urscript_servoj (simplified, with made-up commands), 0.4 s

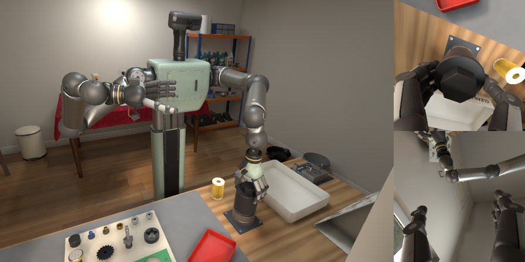R joints 27 57 14 116 -63 35 -3, 505 -222 513, 33 94 -7, -92 34 20, 126, tips 0 -75 145, 23 74 147, 0 74 147, -23 74 147. L joints 95 2 -109 54 -77 14 158, 646 42 147, 1 1 -100, -97 -26 -2, 84, tips 0 51 144, 23 -46 147, 0 -51 146, -23 -43 146. Torso joints 769. Base. Camera 1136 -472 710, -80 44 -42, 46 88 5
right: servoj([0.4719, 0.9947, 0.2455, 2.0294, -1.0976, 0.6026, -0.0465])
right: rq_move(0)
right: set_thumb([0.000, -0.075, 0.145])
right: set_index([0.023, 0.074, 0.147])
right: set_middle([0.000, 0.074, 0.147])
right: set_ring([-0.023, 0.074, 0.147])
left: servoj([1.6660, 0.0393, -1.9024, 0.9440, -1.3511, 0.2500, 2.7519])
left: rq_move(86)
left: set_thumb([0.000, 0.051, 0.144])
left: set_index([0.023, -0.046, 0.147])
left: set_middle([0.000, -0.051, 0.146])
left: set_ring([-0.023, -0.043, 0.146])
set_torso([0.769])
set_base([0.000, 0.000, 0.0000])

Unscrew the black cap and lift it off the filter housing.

right: servoj([0.4727, 0.9945, 0.2429, 2.0286, -1.0971, 0.6018, -0.0475])
left: servoj([1.6441, 0.0290, -1.8447, 0.9016, -1.4007, 0.2087, 2.9934])
left: rq_move(116)
left: set_thumb([0.000, 0.008, 0.135])
left: set_index([0.023, -0.022, 0.144])
left: set_middle([0.000, -0.026, 0.144])
left: set_ring([-0.023, -0.020, 0.143])
set_base([0.000, 0.000, -0.0002])
